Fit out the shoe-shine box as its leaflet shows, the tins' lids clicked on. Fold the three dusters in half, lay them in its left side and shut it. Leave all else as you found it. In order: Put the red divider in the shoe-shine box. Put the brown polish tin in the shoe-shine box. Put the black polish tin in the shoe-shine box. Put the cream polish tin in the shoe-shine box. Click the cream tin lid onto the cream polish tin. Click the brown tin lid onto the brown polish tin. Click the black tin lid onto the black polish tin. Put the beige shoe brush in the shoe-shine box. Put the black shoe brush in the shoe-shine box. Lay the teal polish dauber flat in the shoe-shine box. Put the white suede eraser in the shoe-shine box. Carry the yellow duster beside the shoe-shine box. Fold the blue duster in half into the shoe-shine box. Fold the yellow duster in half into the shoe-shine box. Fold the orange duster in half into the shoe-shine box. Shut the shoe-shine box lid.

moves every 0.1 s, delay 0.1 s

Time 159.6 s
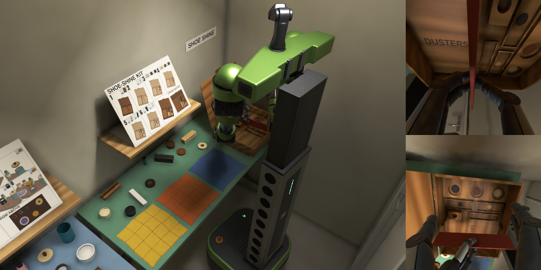C541 R597796687499600499590500456126t500425646i512574647m488574647e611785605 L578816655542586473560496580000t500509644i512492646m488493646e537771570

hold
hold
hold
hold
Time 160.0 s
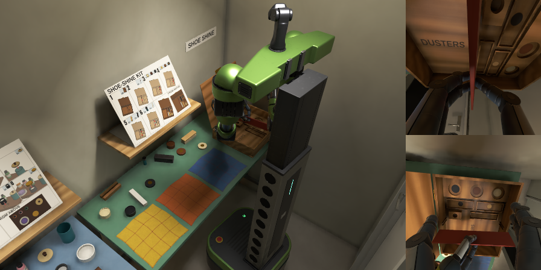C541 R597796687499600499589500455126t500425646i512574647m488574647e611785605 L578816656542586473561495579000t500509644i512492646m488493646e537771570

L500499499499500501500
L500499499498501502500
L500500499497502504500
L500500499497503504500
L500501499496504505500
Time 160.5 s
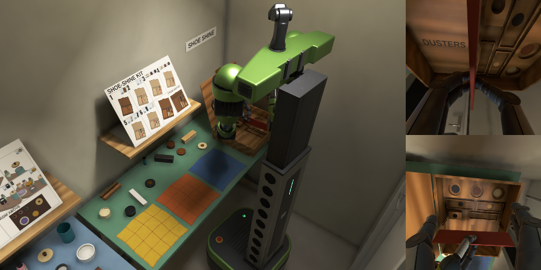C541 R597796687499600499589500455126t500425646i512574647m488574647e611785605 L578816656540587470562499579000t500509644i512492646m488493646e538769572

L500503499496504505500
L500506499497503504500
L500511498
L500513498
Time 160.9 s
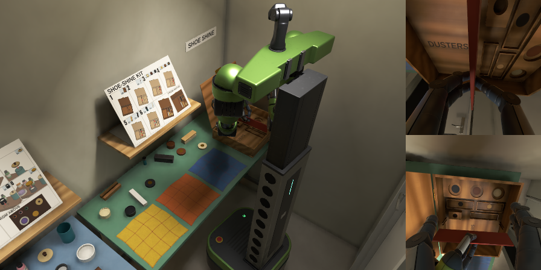C541 R597796687499600499589500455126t500425646i512574647m488574647e611785605 L578818656534587465565506576000t500509644i512492646m488493646e539767576

L500512498
L500510499
L500507499
Lt500478488m500526483
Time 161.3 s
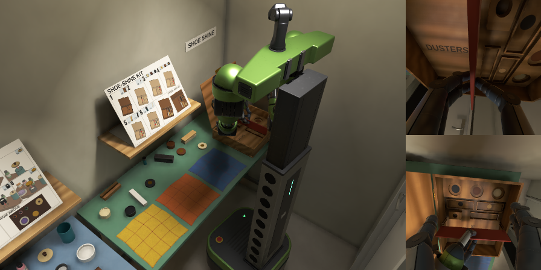C541 R597796687499600499589500455126t500425646i512574647m488574647e611785605 L578822655534587464565506576000t500509644i512492646m488493646e539767576

hold
hold
hold
hold
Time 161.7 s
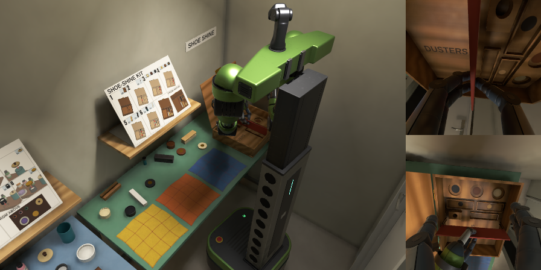C541 R597796687499600499589500455126t500425646i512574647m488574647e611785605 L578823656534587465565506576000t500509645i512492646m488493646e539767576

hold
L500499498
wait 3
L500500498501500500500
L500501498
L500504498502500500500
L500505498
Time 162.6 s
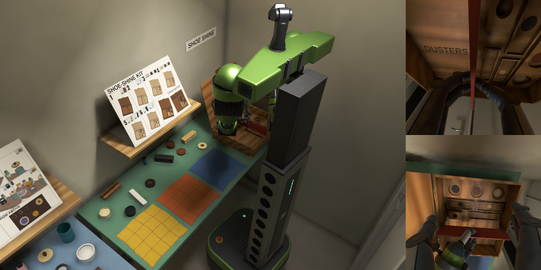C541 R597796687499600499589500455126t500425646i512574647m488574647e611785605 L578824655534588465565505576000t500509645i512492646m488493646e539767575

L500507498
L500507499
L500507499
L500507499
